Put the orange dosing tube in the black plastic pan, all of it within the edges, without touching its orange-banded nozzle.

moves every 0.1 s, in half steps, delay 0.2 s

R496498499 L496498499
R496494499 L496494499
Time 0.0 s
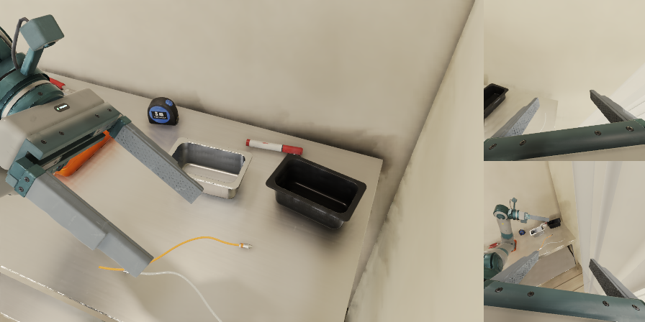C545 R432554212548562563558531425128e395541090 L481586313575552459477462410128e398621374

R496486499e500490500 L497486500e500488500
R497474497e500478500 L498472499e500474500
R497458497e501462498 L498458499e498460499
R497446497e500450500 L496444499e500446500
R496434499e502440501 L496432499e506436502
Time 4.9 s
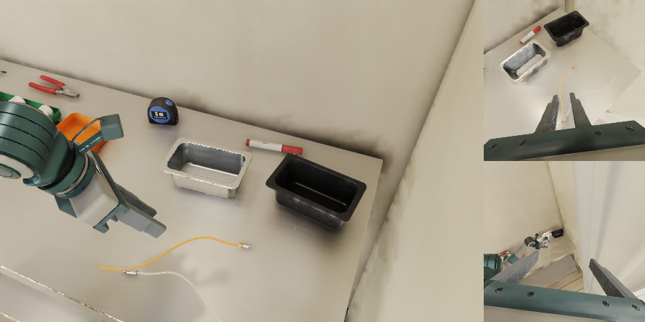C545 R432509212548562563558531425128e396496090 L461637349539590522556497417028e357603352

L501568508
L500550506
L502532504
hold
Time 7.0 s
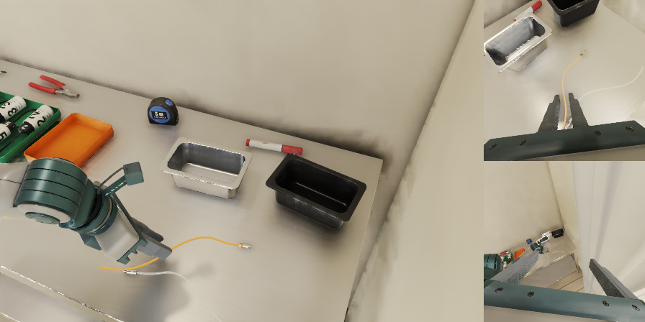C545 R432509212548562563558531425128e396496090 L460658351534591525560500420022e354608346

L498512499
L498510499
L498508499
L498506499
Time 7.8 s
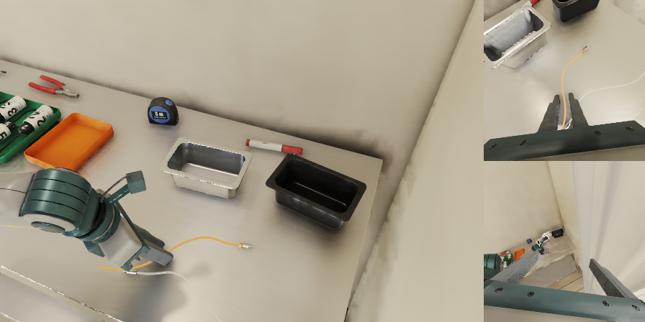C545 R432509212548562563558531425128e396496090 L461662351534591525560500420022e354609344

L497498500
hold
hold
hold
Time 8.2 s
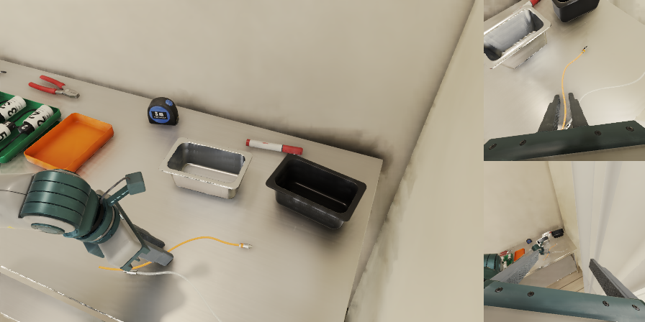C545 R432509211548561563558531425128e396496090 L461662351534590526560500420022e354609344

hold
hold
L498498499500500500478
hold
hold
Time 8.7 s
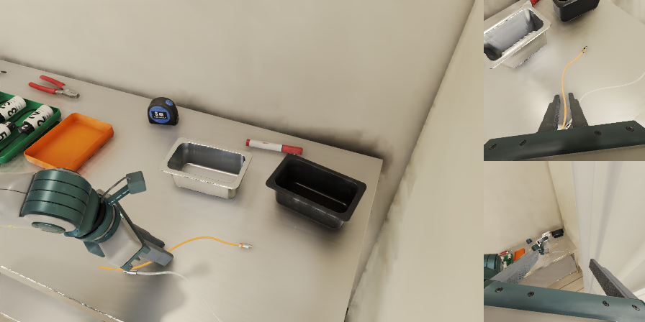C545 R432509212548562563558531425128e396496090 L460662351534591525560500420022e354609344

hold
hold
hold
L500488500500502500500
L500474500500506500500
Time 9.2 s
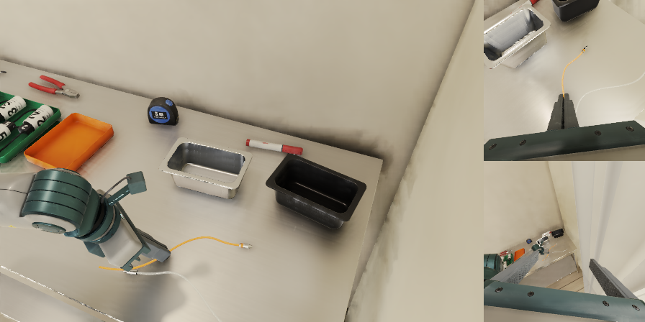C545 R432509212548562563558531425128e396496090 L461662351534591525560500420002e354609344

L503450503500512500500
L506426505500518500500
L512398508500524500500
L515378507500528500500
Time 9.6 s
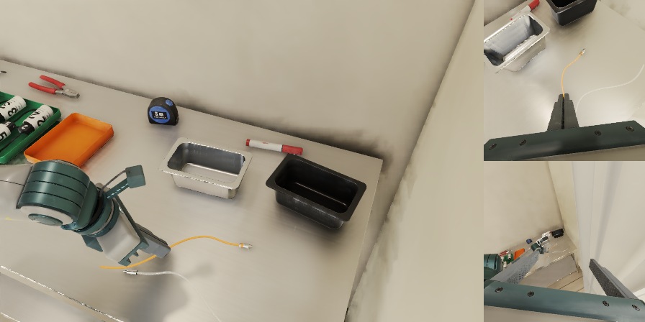C545 R432509212548562563558531425128e396496090 L461657351535591524557500418002e354608346

L516364509500532500500
L516360509500532500500
L516358509500534500500
L518360507500534500500
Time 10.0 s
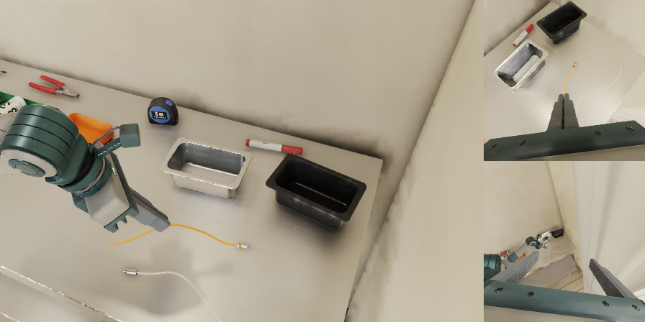C545 R432509212548562563558531425128e396496090 L464638353538591518543500410002e357599357

L521364510500534500500
L524370512500532500500
L531382519500532500500
L539398525500532500500
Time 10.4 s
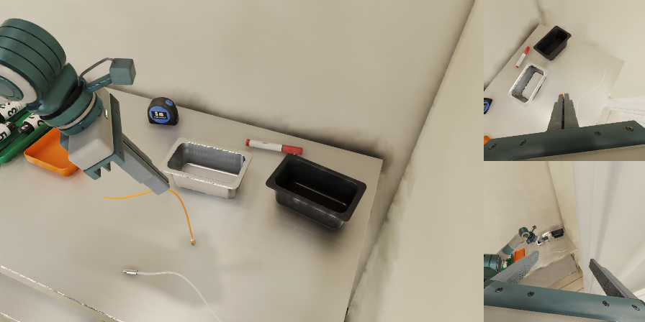C545 R432509212548562563558531425128e396496090 L467615355541591511525500403002e363587368

L553420537501530498500
L563442546501528498500
L577462555500528497500
L586478563501528498500
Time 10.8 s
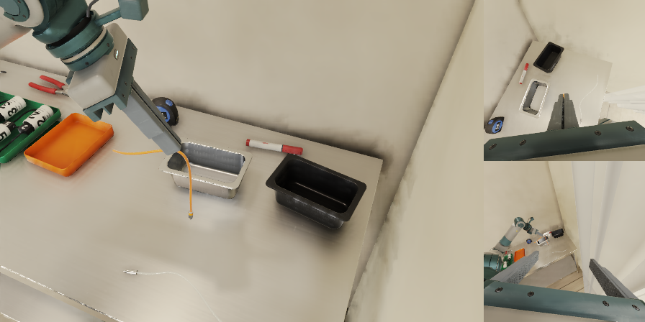C545 R432509212548562563558531425128e395496090 L474600359542591503507500400002e372578375

L593490569501526498500
L596498572501526498500
L598502576501526498500
L598504576501526498500
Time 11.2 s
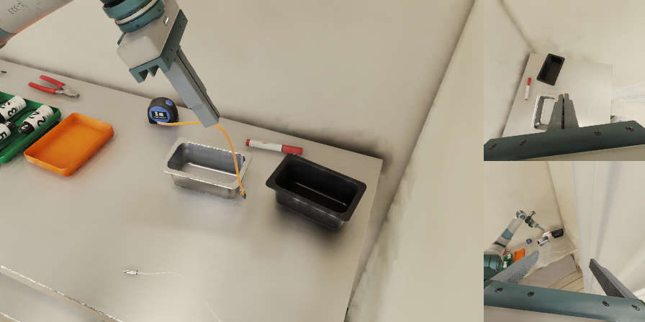C545 R432509212548562563558531425128e395496090 L489596370542591496491500400002e382570379

L598506576501526498500
L597506575503524497500
L587504567503522497500
L572504557503518497500
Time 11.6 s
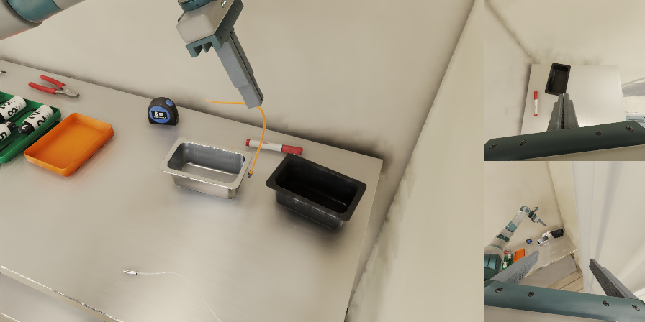C545 R432509212548562562558531425128e395496090 L506598382540591489476499403002e396562381

L551502541501512498500
L532500530501508498500
L515498516
L503498508
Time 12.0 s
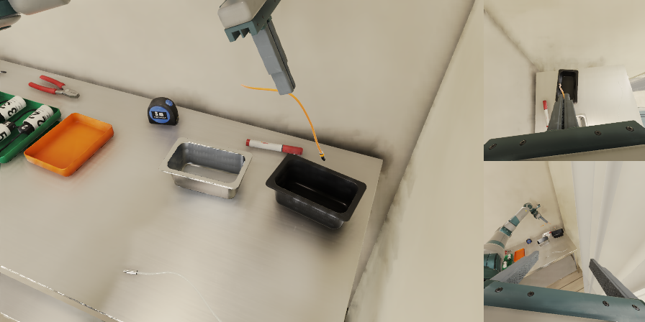C545 R433509212548562562558531425128e395496090 L518599391540591485466499406002e409552381

hold
hold
hold
hold
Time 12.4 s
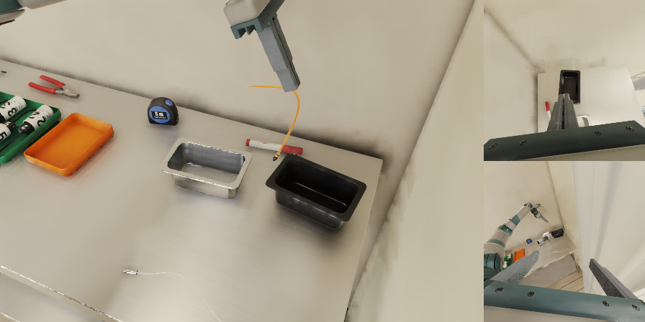C545 R432509212548562563558531425128e395496090 L520599393540590485464500407002e411549381

hold
hold
hold
hold
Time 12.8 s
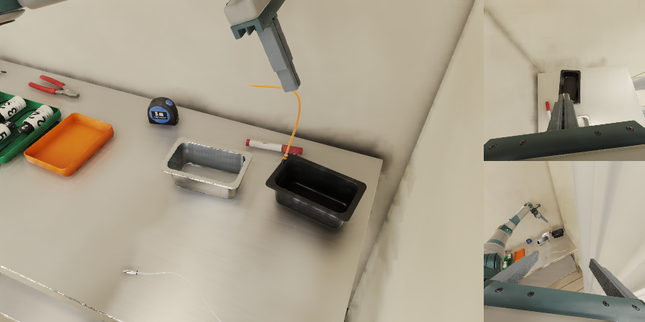C545 R432509212548562563558531425128e395496090 L520599393540590485465500407002e411549381

hold
hold
hold
hold
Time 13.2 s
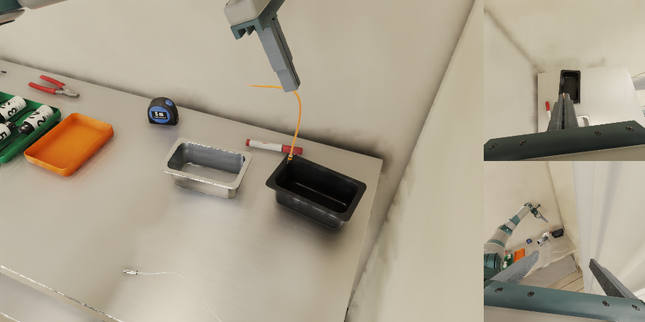C545 R432509212548562563558531425128e395496090 L520599393540590485465500406002e411550381

hold
hold
hold
hold
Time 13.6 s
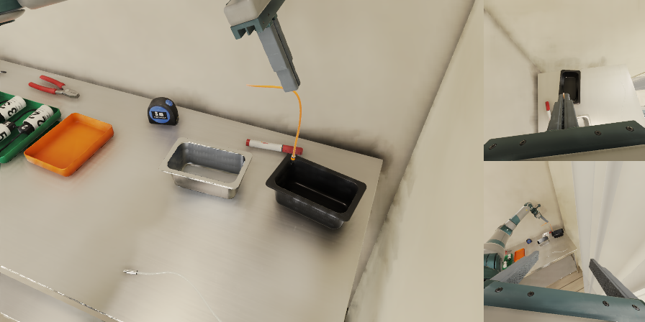C545 R432509212548562563558531425128e395496090 L520599393540590485465500406002e411550381

hold
hold
hold
hold
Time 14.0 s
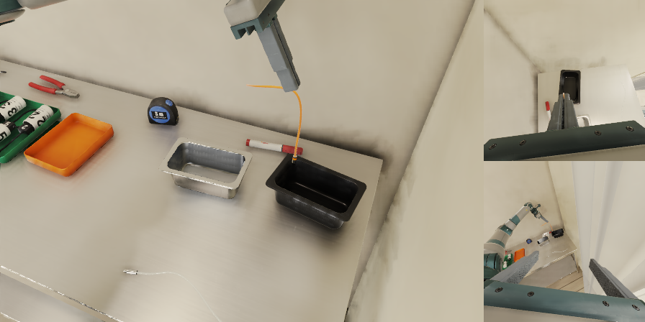C545 R432509212548562563558531425128e395496090 L520599393540590485465500406002e411550381

hold
L497506497
L497516497501498498500
L497538497501496498500e494506500
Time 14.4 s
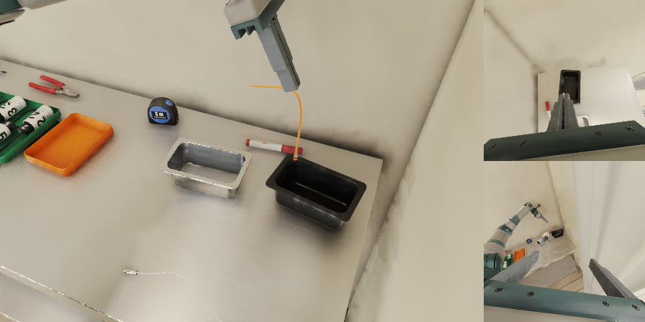C545 R432509212548562563558531425128e395496090 L520599393540590485465500406002e411550381

L497556497501494498500
L495574496500492500500
L497584495500492497500
L505582491500492497500
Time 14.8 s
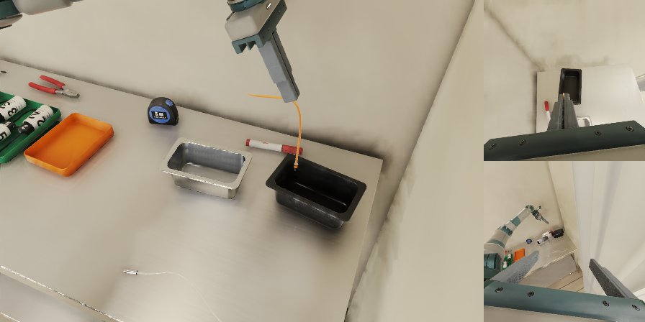C545 R432509212548562563558531425128e395496090 L520606393540590486467500406002e410551381

L517576483498494496500
L533560473498496496500
L547550464500496494500
L559538456500498494500
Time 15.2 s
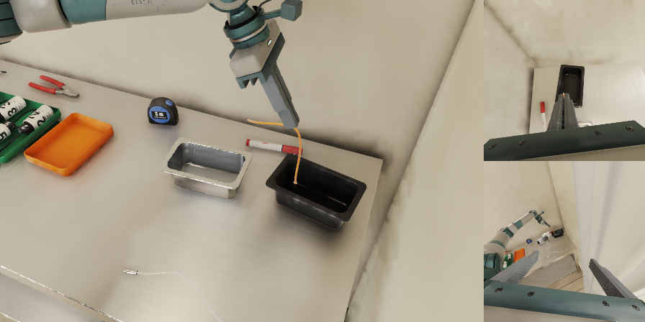C545 R432509212548562562558531425128e395496090 L522620391542590487471500404002e410555380

L563534451500498494500
L562536453500500494500
L559540456500500494500
L556544459500500494500
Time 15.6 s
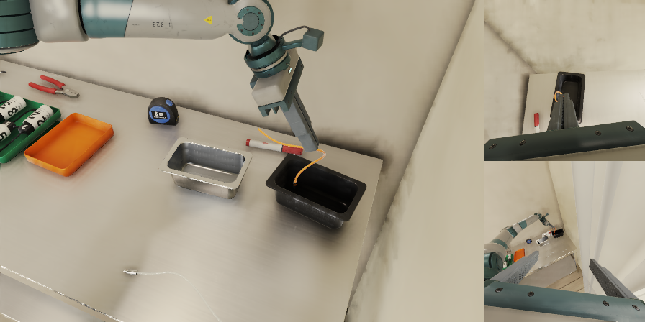C545 R432509212548562562558531425128e395496090 L532627384544589487472500404002e417555377

L552546461498500496500
L543548465498500496500
L530550471498502496500
L514552480
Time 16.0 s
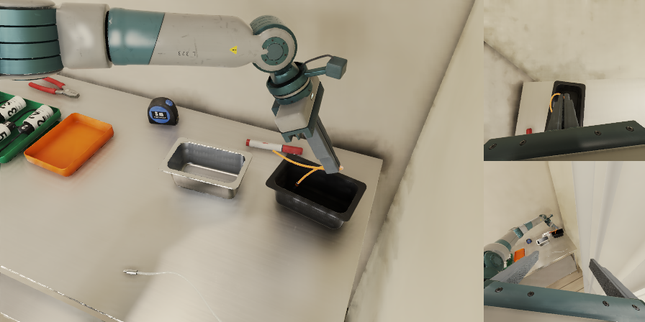C545 R432509212548562562558531425128e395496090 L541635378546588487472500404002e426561371

L501554490501504498500
L491554495502506501500
L487554500503508503500
L487554500502510504500
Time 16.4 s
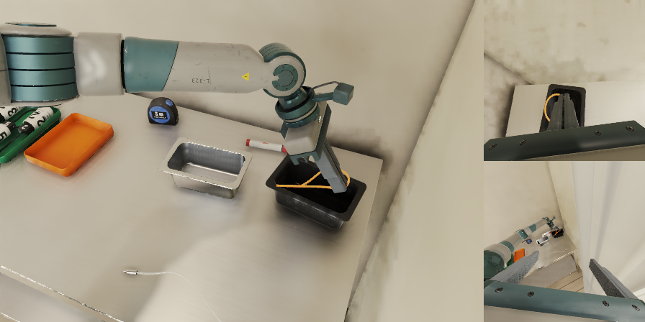C545 R432509212548562562558531425128e395496090 L544644374547587485470500405002e430568365

L489552501502510504500
L493546499502508504500
L493540499503508505500
L494530498
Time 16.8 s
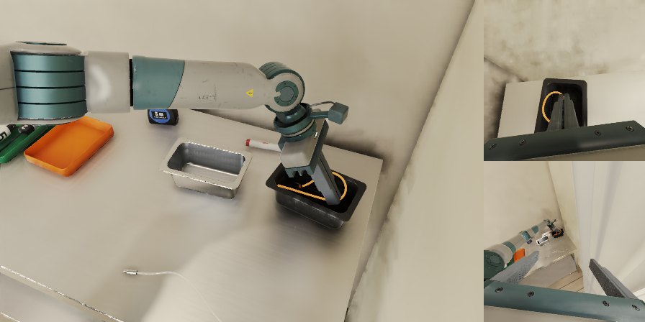C545 R432509212548562562558531425128e395496090 L543654375544588483465500406002e433573361

L494520498
L496508499502502501500
hold
hold
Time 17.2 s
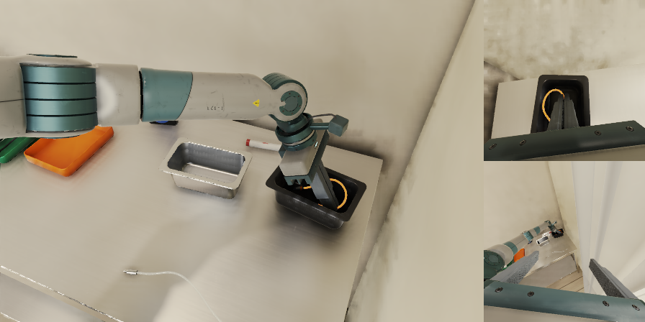C545 R432509212548562563558531425128e395496090 L542659375542589483462500407002e437575357

hold
hold
hold
hold
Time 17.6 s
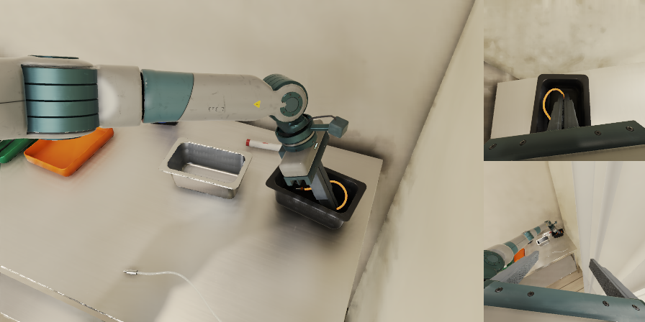C545 R432509212548562563558531425128e395496090 L542660375541590483462500408002e438575356

L496496499
hold
hold
hold
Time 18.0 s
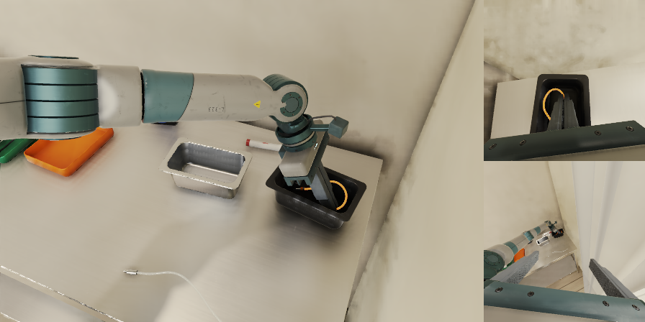C545 R432509212548562563558531425128e395496090 L542660375541590483462500408002e438575356

hold
hold
hold
hold
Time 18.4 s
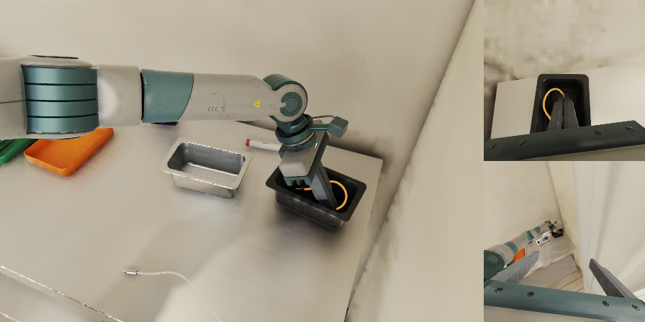C545 R432509212548562563558531425128e395496090 L542660375541590483462500408002e438575356

hold
hold
hold
hold
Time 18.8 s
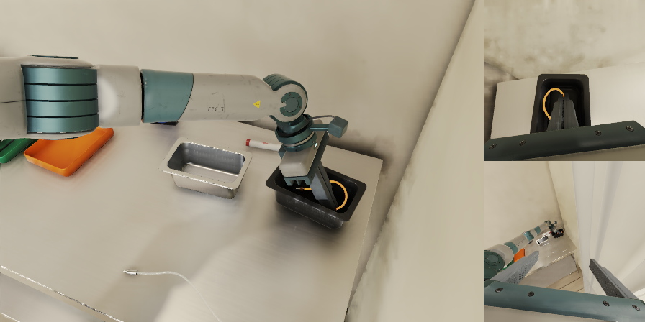C545 R432509212548562563558531425128e395496090 L542660375541590483462500408002e438575356

hold
L497496497500500500514
hold
hold
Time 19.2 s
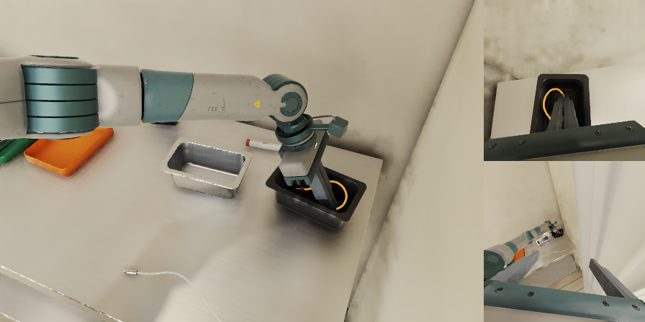C545 R432509212548562563558531425128e395496090 L542660375541590483462500408007e438575356

hold
L496492499
L496484499
L496470499e493496508
L496454499
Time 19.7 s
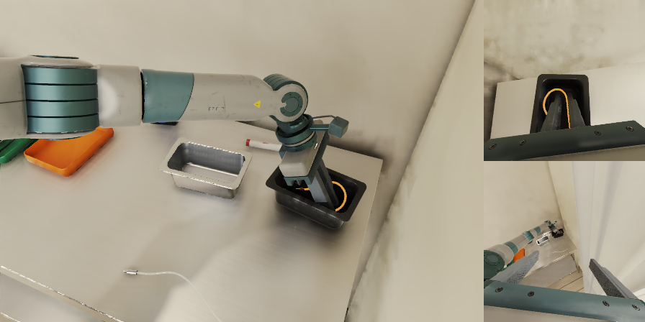C545 R432509212548562563558531425128e395496090 L542659375541590483462500408016e438575356

L494438498
L493424499
L484420497500500500507
L473418495
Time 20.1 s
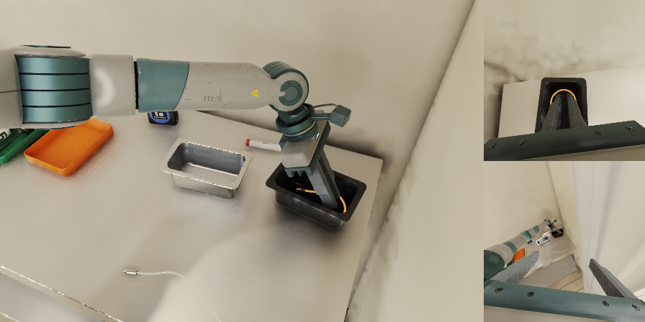C545 R432509212548562563558531425128e395496090 L542652375541590484462501408016e435573359

L458424490497500500535e449462551
L445430487e438474547
L433436482497500500540e428490541
L423438482e417512532
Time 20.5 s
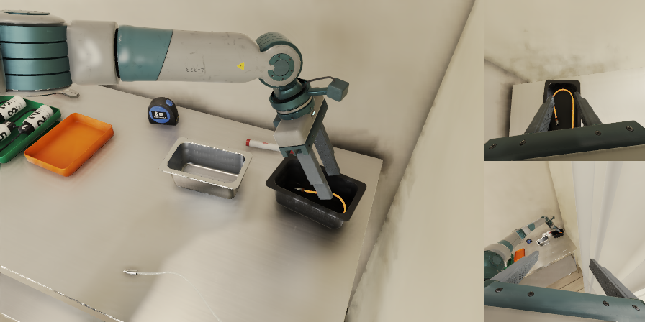C545 R432509212548562563559531425128e395496090 L538640374541590484462500407058e429566368

L411438481500500500532e410528525
L406440483e408530521
L408442484500500500509e416524518
L424454487e436512513
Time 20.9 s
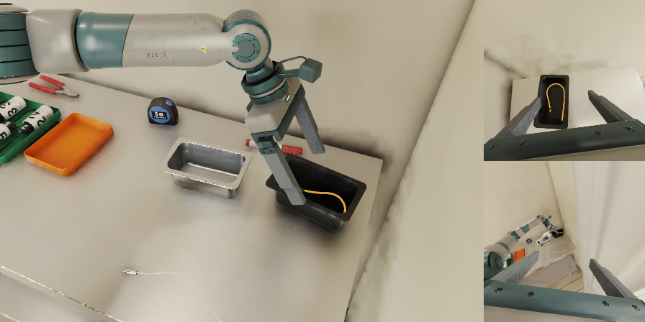C545 R432509212548562563558531425128e395496090 L526630371542589483462500407119e415566374

L444468492e457508508
L467482495
hold
hold
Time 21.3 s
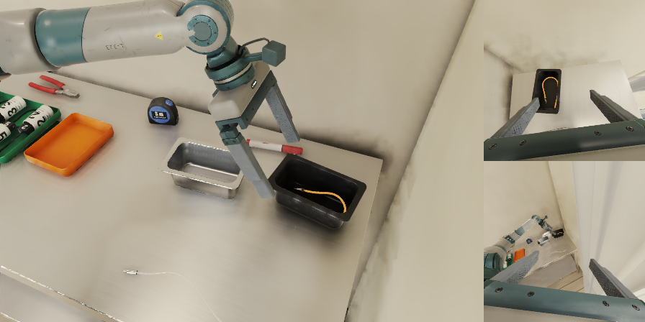C545 R432509212548562563559531425128e395496090 L514623369542589484462501407128e402569377

hold
hold
hold
hold
hold
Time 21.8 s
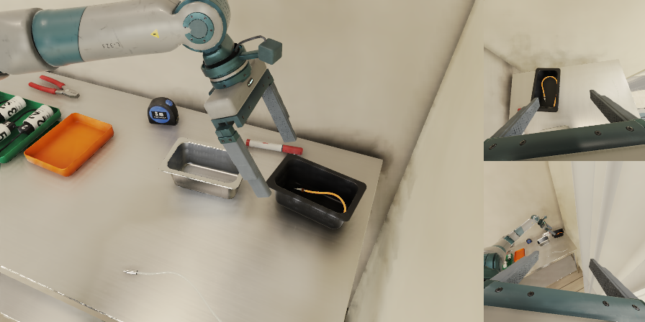C545 R432509212548562563558531425128e395496090 L513622369541589483462500407128e400569377

hold
hold
hold
hold
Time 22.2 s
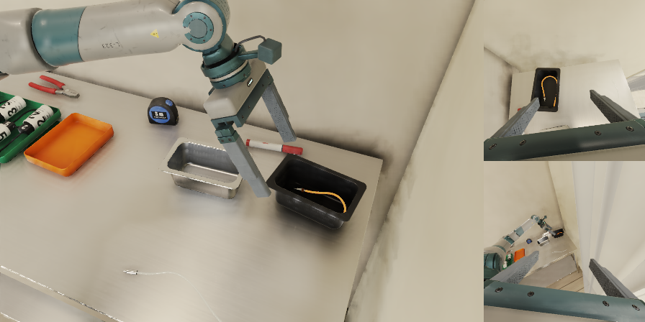C545 R432509212548562563558531425128e395496090 L513622369541589483462500407128e400569377

hold
hold
hold
hold
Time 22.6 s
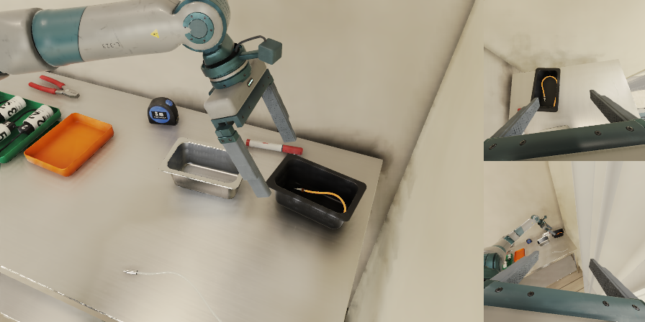C545 R432509212548562563558531425128e395496090 L513622369541589483462500407128e400569377

done
